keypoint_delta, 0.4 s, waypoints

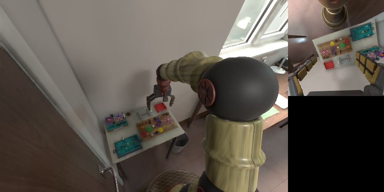R 104 654 502, 0 100 0, -99 0 -14, 130. Camera 976, 0 74 67, 100 0 0

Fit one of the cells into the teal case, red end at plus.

R539550580446499454558501546
